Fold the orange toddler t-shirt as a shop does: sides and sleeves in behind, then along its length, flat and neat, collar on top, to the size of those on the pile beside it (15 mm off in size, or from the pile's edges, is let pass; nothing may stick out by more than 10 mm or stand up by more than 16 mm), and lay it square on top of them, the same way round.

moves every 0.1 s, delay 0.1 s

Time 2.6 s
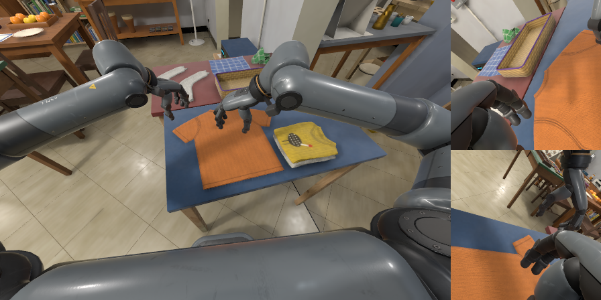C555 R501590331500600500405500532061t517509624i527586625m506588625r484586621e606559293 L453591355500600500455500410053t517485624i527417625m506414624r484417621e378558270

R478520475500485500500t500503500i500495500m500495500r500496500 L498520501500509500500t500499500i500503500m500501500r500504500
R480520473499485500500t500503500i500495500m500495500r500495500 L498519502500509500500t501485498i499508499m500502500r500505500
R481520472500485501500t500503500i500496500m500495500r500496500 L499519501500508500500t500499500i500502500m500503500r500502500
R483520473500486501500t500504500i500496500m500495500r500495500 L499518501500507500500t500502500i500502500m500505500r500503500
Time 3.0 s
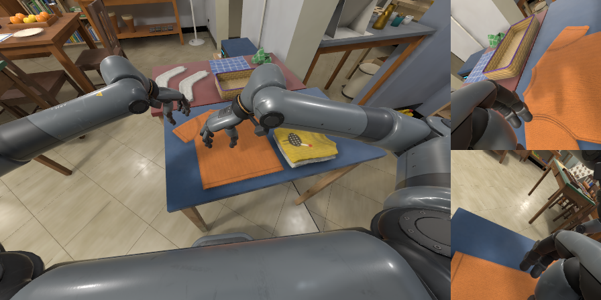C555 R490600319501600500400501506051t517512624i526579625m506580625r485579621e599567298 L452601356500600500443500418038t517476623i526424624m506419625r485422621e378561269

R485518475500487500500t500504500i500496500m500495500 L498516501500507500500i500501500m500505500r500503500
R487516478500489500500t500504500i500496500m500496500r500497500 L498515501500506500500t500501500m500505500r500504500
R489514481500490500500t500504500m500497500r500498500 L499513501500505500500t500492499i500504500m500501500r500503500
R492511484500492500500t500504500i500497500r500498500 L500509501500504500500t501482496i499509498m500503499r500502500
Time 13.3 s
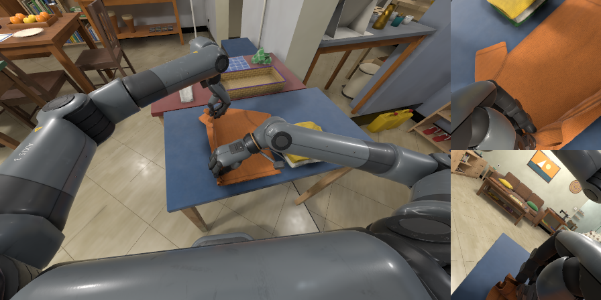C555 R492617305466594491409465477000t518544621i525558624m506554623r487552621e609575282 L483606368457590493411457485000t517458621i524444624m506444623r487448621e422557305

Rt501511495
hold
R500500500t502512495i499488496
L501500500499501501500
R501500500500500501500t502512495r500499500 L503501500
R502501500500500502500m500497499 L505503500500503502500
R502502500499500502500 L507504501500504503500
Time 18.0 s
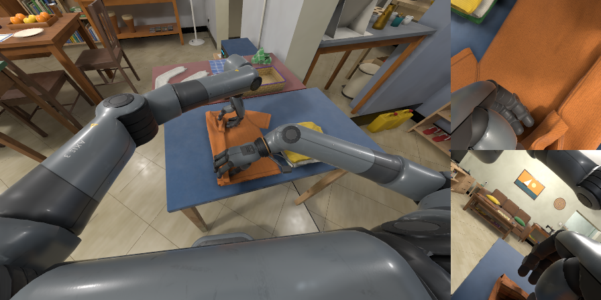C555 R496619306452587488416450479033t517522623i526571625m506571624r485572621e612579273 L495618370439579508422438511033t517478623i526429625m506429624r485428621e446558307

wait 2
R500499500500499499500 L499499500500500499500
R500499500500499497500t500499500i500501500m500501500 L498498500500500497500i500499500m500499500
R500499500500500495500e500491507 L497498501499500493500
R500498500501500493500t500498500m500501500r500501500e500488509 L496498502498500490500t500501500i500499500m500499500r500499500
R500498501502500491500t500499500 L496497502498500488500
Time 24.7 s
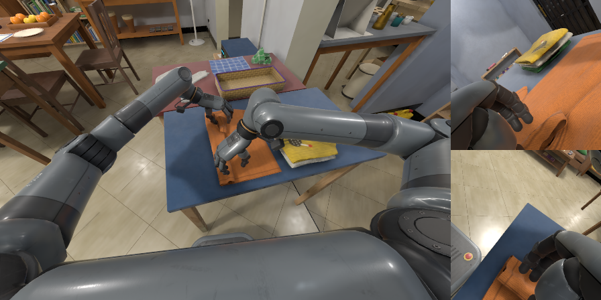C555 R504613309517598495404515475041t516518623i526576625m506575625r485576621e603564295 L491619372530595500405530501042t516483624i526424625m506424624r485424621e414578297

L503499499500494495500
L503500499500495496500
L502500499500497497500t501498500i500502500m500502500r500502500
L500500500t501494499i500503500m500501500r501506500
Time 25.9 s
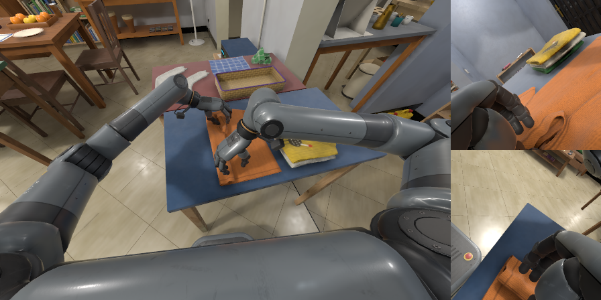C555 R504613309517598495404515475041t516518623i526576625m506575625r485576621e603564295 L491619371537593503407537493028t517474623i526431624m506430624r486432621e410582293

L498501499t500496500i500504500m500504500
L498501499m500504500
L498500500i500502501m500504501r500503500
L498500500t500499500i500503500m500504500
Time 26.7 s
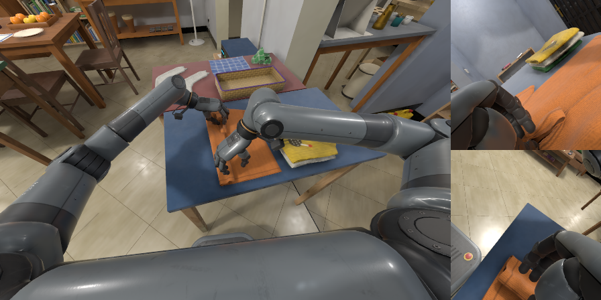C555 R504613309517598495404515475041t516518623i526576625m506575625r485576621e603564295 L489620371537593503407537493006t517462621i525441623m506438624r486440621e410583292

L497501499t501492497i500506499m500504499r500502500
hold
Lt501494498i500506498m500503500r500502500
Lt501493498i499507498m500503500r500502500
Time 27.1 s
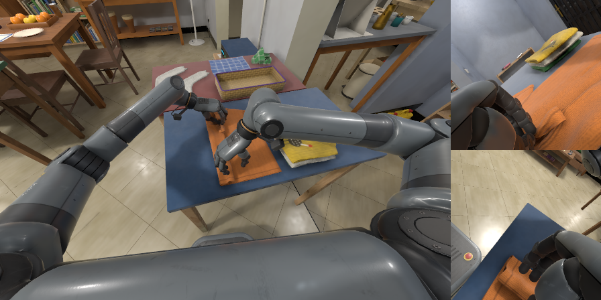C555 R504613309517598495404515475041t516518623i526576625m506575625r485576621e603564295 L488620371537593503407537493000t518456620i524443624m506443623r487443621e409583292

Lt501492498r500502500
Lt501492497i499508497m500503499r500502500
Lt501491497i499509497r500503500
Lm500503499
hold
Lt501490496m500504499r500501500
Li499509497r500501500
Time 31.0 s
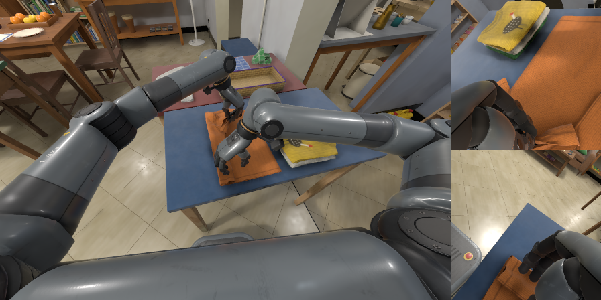C555 R504613309517598495404515475041t516518623i526576625m506575625r485576621e603564295 L500613370478597503403478513000t517454621i524446624m506443624r487449621e431563306

L510503499502505511500
L509504499502505510500
L508505498502504509500
L507505498502503508500
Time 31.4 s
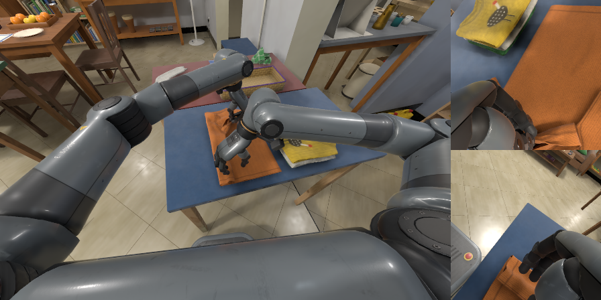C555 R504613309517598495404515475041t516518623i526576625m506575625r485576621e603564295 L503615370463593508409462519000t517454621i524446624m506443624r487449621e441560307

L506507499502503508500
L506507499502503508500
L506506499502503507500
L505506499502502505500
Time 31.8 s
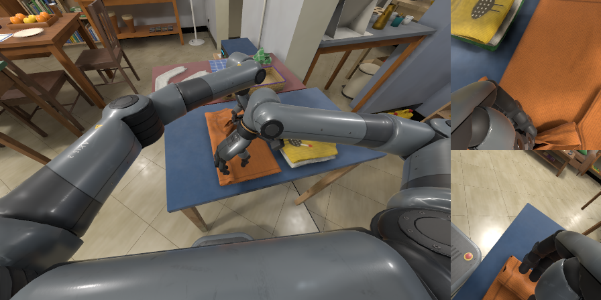C555 R504613309517598495404515475041t516518623i526576625m506575625r485576621e603564295 L506618370452587512416450522000t517454621i524446624m506443624r487449621e451559307

L503504499501502503500
L501502499501501502500
hold
hold
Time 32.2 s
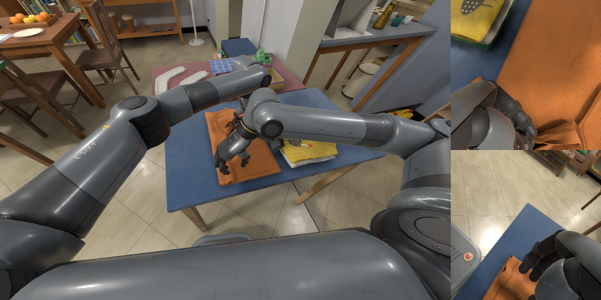C555 R504613309517598495404515475041t516518623i526576625m506575625r485576621e603564295 L507619369449585514418447522000t517454621i524446624m506443624r487449621e453559307

L500500500
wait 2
L500499500e499496500
L499497500
L496493499499498498500
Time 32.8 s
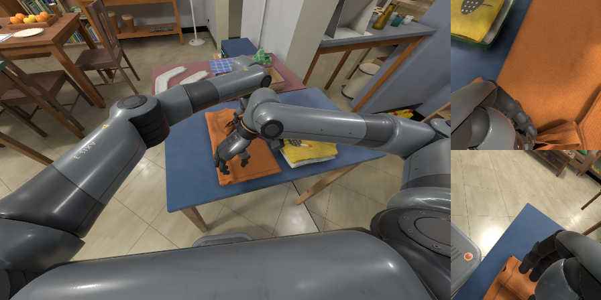C555 R504613309517598495404515475041t516518623i526576625m506575625r485576621e603564295 L507619370449585514418447522000t517454621i524446624m506443624r487449621e453559307

L494491499499497497500
L492488499499496496500
L491486498499495496500
L489483497499495495500
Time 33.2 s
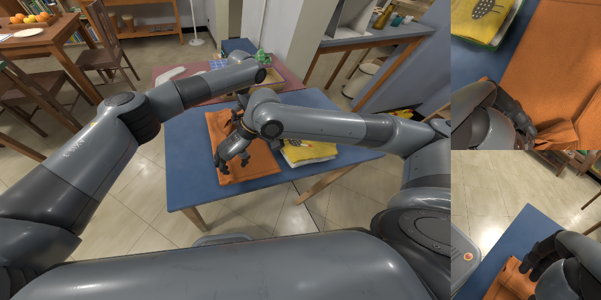C555 R504613309517598495404515475041t516518623i526576625m506575625r485576621e603564295 L504615369452587511415451519000t517454621i524446624m506443624r487449621e448557307

L488481497498494494500
L485480497498493493500
L484481497498493493500
L483482497499493492500
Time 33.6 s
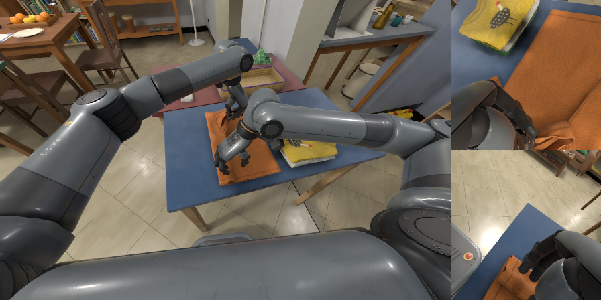C555 R504613309517598495404515475041t516518623i526576625m506575625r485576621e603564295 L499606367460592505409460511000t517454621i524446624m506443624r487449621e437556308

L481482496500492491500e464497494
L479484495500491490500
L478486495500491490500
L477489495499491490500
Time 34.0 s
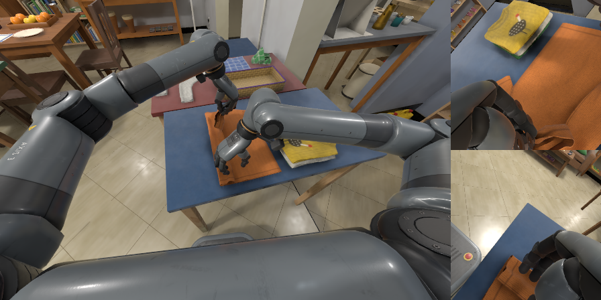C555 R504613309517598495404515475041t516518623i526576625m506575625r485576621e603564295 L491599365473596501404473500000t517454621i524446624m506443624r487449621e422556305

L477490495499491490500
L476492494500491490500
L475495494500491490500
L475498494501491490500
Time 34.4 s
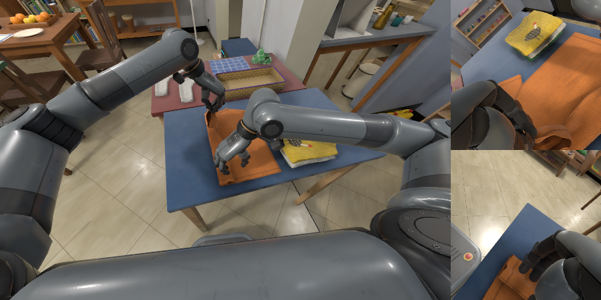C555 R504613309517598495404515475041t516518623i526576625m506575625r485576621e603564295 L480595362490599499402490485000t517454621i524446624m506443624r487449621e403560296

L476500494502491491500
L476502494502491491500
L477504494502492492500
L479505494501492493500
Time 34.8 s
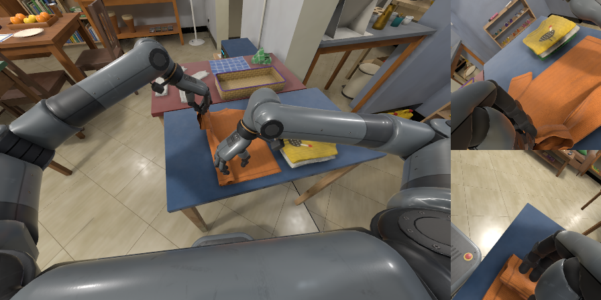C555 R504613309517598495404515475041t516518623i526576625m506575625r485576621e603564295 L471596360502600501404502473000t517454621i524446624m506443624r487449621e393563289

L482504495501493494500
L485504497501495495500e485502482
L489504497501496496500e489499487
L493502498501497497500
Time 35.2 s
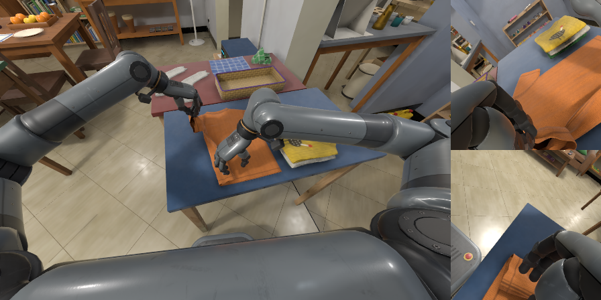C555 R504613309517598495404515475041t516518623i526576625m506575625r485576621e603564295 L464598358510599504407511464000t517454621i524446624m506443624r487449621e385565279

L496501499
hold
hold
L500500500
hold
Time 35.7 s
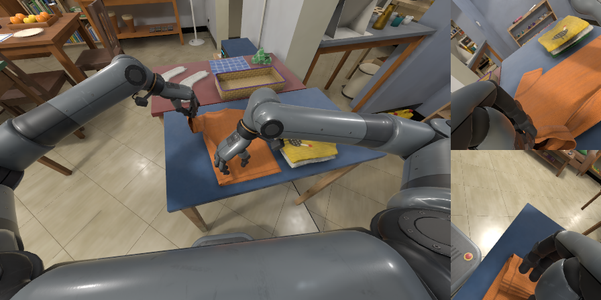C555 R504613309517598495404515475041t516518623i526576625m506575625r485576621e603564295 L462598358512599505408513463000t517454621i524446624m506443624r487449621e383565277

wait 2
L502499500
L505499501499502502500
L510498502499504504500
R500500500 L514498503499505506500
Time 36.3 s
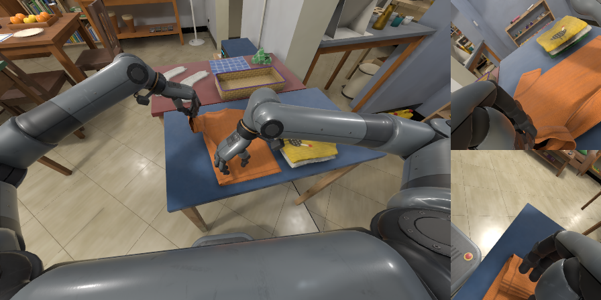C555 R504613309517598495404515475041t516518623i526576625m506575625r485576621e603564295 L464598358510599504407511464000t517454621i524446624m506443624r487449621e384565278

L519497504498507508500
L522497506497509510500
L524498506497509510500
L525500505498509510500
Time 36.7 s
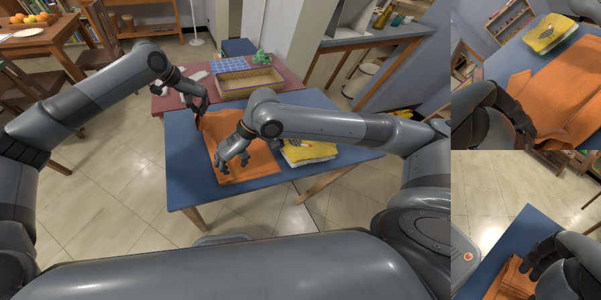C555 R504613309517598495404516475041t516518623i526576625m506575625r485576621e603564295 L472597360498600500403498475000t517454621i524446624m506443624r487449621e392563287

L525502505499509511500
L524504505499509511500
L523506505500509511500
L523509505500510511500
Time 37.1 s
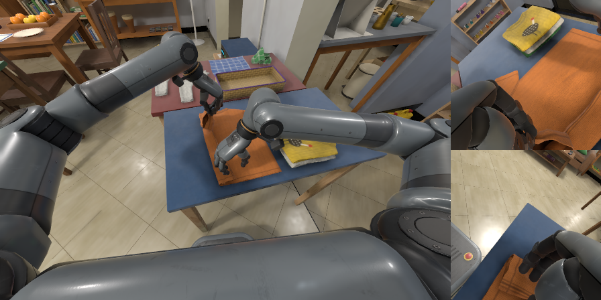C555 R504613309517598495404516475041t516518623i526576625m506575625r485576621e603564295 L482598363482598498402482489000t517454621i524446624m506443624r487449621e406559298

L522511505500510511500
L521513504500509510500
L519515504500509510500
L518516504501509510500
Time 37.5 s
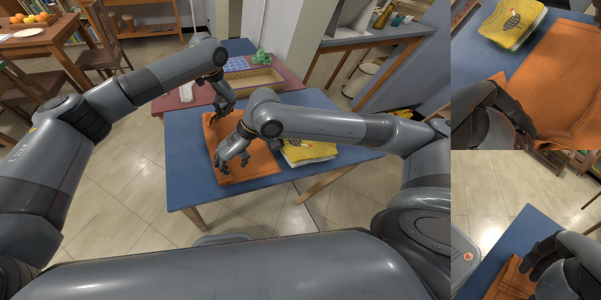C555 R504613309517598495404515475041t516518623i526576625m506575625r485576621e603564295 L491603365466594501406466503000t517454621i524446624m506443624r487449621e420557305

L516517503501509509500
L515519502502508509500
L513520502502508509500
L511520501502508508500
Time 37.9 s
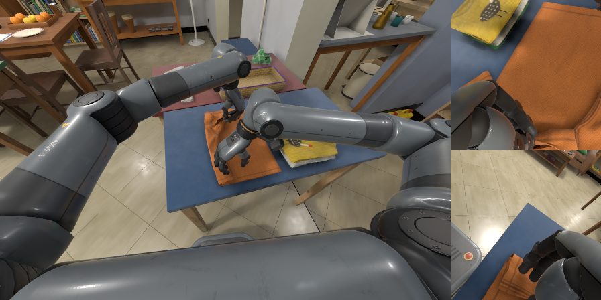C555 R504613309517598495404515475041t516518623i526576625m506575625r485576621e603564295 L497611367454588508413453514000t517454621i524446624m506443624r487449621e434557307

L509517501502507507500
L508514501502506506500
L505510500501504504500
L503506500501502502500
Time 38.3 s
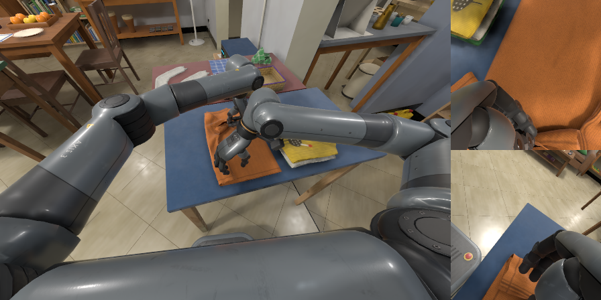C555 R504613309517598495404515475041t516518623i526576625m506575625r485576621e603564295 L501618367446583514420444521000t517454621i524446624m506443624r487449621e444559308

hold
hold
hold
hold
L501501501
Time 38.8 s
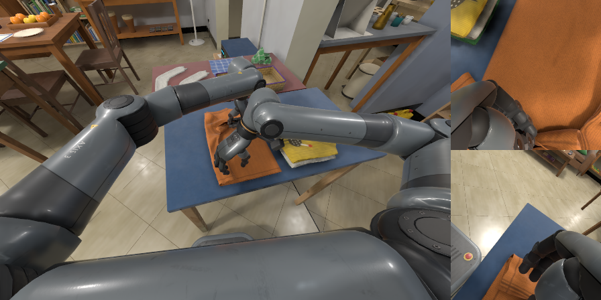C555 R504613309517598495404515475041t516518623i526576625m506575625r485576621e603564295 L501619368445582516421443521000t517454621i524446624m506443624r487449621e446559307

L502502502
L502502502
L503502503
L503502504499500500500
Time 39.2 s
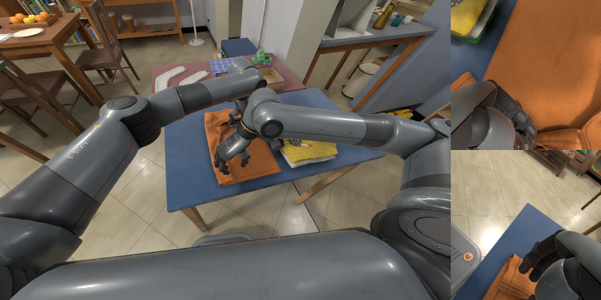C555 R504613309517598495404515475041t516518623i526576625m506575625r485576621e603564295 L502620368445582515421443521000t517454621i524446624m506443624r487449621e447559307

L503502504
L503501503
L502501502
L501500501t501495498i500504498m500503499r500497500
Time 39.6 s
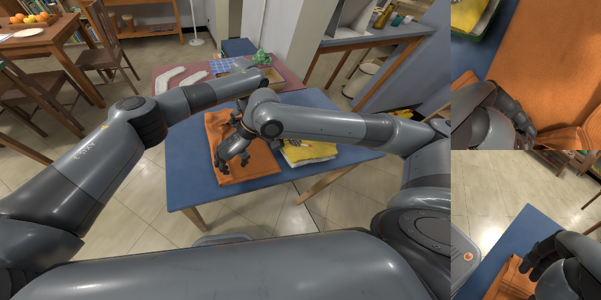C555 R504613309517598495404515475041t516518623i526576625m506575625r485576621e603564295 L503621370445582515421443522000t517454621i524446624m506443624r487449621e451560307

L500499501t501504501i500499500m500500499r499494500
L501498500t500516503i501490501m500492501r499489500
L501497500t500512503i500495501m500497501r499494500
L502497499t500513502i501492501m500493501r499492500
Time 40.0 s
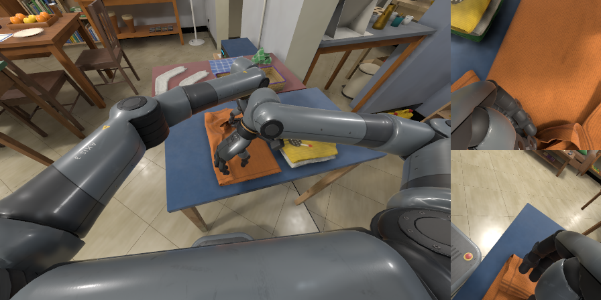C555 R504613309517598495404515475041t516518623i526576625m506575625r485576621e603564295 L503620370445582515421443522006t517463623i525441624m506440624r486441621e452559307

L502497499t500504500i500498500m500499500r500497500
L503497499t500507500i501493500m500493500r499493500
L504496500t500501500i500499500m500499500r500499500
L506495499t500505500i501495500m500494500r499494500
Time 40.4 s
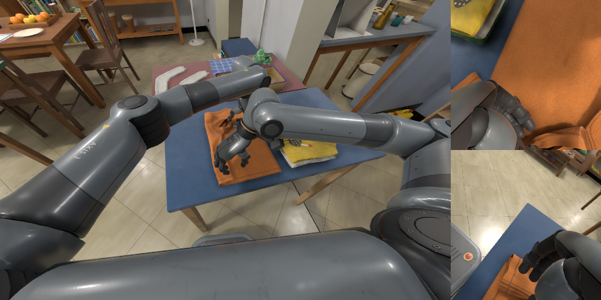C555 R504613309517598495404515475041t516518623i526576625m506575625r485576621e603564295 L504619370445582515421443522021t517472624i525435625m506435625r486435621e453559307

L507493499t500504500
L507491499i500496500
L507488499m500499500r500499500
L506487498e505491501
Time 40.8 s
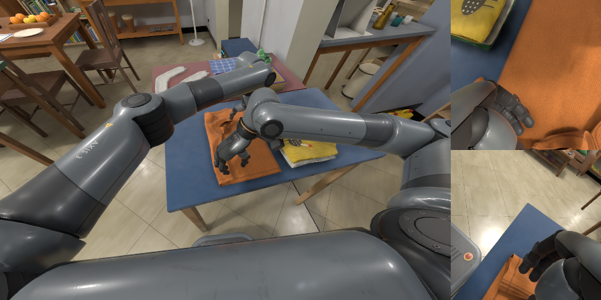C555 R504613309517598495404515475041t516518623i526576625m506575625r485576621e603564295 L507616370445582515421443522029t517476624i526431625m506430625r485430621e456557306

L505487498e502491500
L502492499e501494501
hold
hold
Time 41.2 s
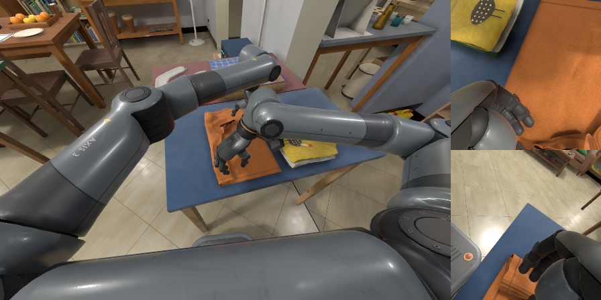C555 R504612309517598495404515475041t516518623i526576625m506575625r485576621e603564295 L509611369445582515421443522029t517476624i526430625m506430625r485430621e457554306

L500499500
hold
hold
hold
R501499500 L498500501
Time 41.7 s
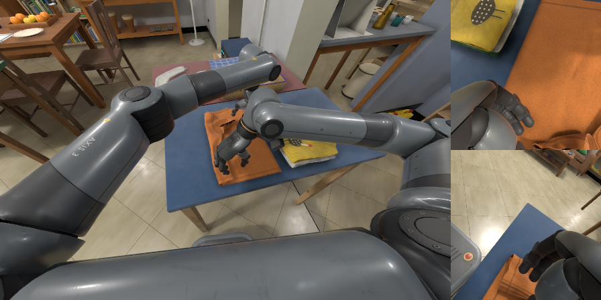C555 R504612309517598495404515475041t516518623i526576625m506575625r485576621e603564295 L509611369445582515421443522029t517476624i526430625m506430625r485430621e457554307

R502498501 L497500501500501500500
R504497501 L494500502
R507495503i500499500 L491500503499502499500
R509493504500500501500 L488500504499502498500
